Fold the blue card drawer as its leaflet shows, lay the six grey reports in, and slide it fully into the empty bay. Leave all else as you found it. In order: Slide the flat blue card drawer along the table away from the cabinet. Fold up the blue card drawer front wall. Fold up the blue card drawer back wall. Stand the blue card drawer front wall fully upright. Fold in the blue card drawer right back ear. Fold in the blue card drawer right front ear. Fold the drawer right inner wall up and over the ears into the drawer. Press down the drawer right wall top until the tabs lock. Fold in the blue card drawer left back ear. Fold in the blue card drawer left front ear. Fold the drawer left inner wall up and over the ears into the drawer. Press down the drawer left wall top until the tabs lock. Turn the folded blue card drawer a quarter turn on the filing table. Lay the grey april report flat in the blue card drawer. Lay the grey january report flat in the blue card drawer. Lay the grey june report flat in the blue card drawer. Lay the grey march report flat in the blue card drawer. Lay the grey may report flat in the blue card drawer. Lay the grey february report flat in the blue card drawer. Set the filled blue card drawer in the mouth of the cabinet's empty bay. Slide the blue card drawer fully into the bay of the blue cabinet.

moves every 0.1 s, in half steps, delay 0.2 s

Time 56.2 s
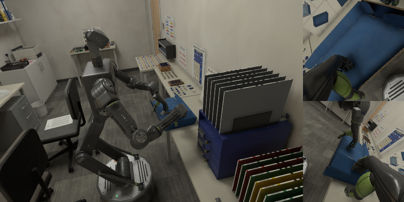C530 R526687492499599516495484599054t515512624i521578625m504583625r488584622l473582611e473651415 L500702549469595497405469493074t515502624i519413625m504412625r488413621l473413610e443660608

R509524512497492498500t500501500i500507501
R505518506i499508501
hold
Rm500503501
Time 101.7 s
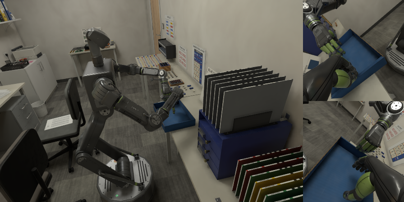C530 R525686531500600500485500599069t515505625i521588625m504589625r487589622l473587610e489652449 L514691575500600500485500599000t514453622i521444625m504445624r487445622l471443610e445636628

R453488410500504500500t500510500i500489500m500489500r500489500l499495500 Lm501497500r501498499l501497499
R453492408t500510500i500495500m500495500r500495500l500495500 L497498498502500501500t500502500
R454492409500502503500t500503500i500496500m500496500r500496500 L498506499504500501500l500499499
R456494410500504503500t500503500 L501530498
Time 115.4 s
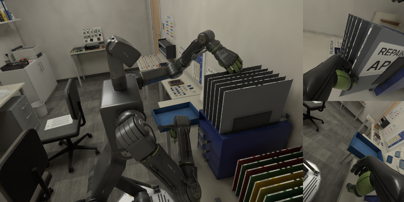C530 R518680442500600500486500599032t515523624i521570626m504571625r487571622l473573609e520665352 L595591450557582507483503599000t516461624i522447625m504446625r487445621l472448609e528601509

L498500493
L498492493504500501500
L496478492
L496444492
L496410495503500500500
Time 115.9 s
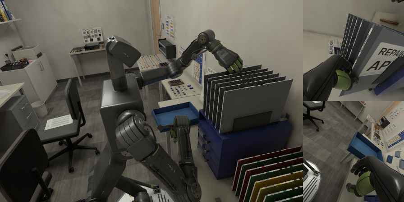C530 R518680442500600500486500599032t515523624i521570626m504571625r487571622l473573609e520665352 L595591451557582508483502599000t516461624i521446625m504446625r487445621l472448609e528600509

L494398498
L491404505
L478432528
L462466556503500500500
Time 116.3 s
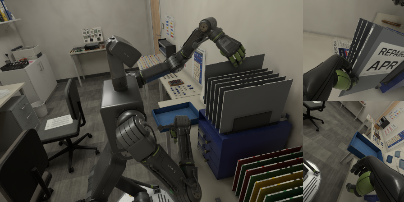C530 R519680441500600500486500599032t515523624i521570626m504571625r487571622l473573609e520665352 L595575449556582510483500599000t516461624i521446625m504446625r487445621l472448609e529587503

L448488581
L440504590503500500500
L440516590504500501500
L441526583
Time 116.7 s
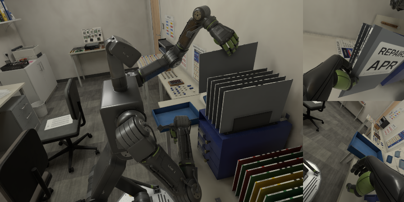C530 R518680441500600500486500599032t515523624i521570626m504571625r487571622l473573609e520665352 L588566460557582511484499599000t516461624i521446625m504446625r487446621l472448609e525582509

L444538576505498504500t499484494e455538574
L446546570506498502500e446532577
L447558565506500502500e440542575
L448566561506500502500
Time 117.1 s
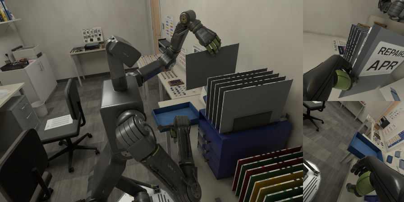C530 R518680442500600500486500599032t515523624i521570626m504571625r487571622l473573609e520665352 L575572479556582513483496598000t516461624i521446625m504446625r487446621l472448609e518590525

L451574560505500504500
L452574559505500504500
L450572558508500503500
L449572556508500503500
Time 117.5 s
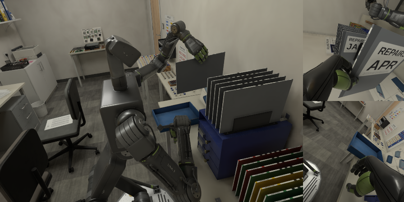C530 R518680442500600500486500599032t515523624i521570626m504571625r487571622l473573609e520665352 L564587494556581517483492598000t515461624i521446625m504446625r487446621l472448609e504602541

L449572556506500502500
L450572558506500502500
L452572556506500502500
L453570555505500504500
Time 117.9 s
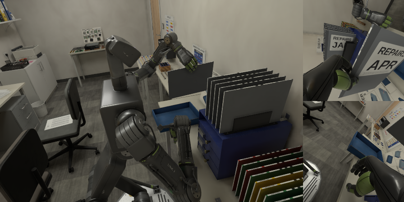C530 R518680442500600500486500599032t515523624i521570626m504571625r487571622l473573609e520665352 L553604508555581520483487598000t515461624i521446626m504446625r487446621l472448609e484612551

L455564551505500504500
L460558545506500502500
L460560542506502502500e375372492
L455564549506502502500e396368475
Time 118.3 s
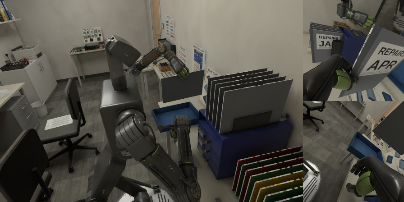C530 R518680442500600500486500599032t515523624i521570626m504571625r487571622l473573609e520665352 L543620521553581524483483597000t515461624i521446626m504446625r487446621l472448609e457611557

L450568558504498501500
L451572560504498501500
L459558549504500501500
L479528524
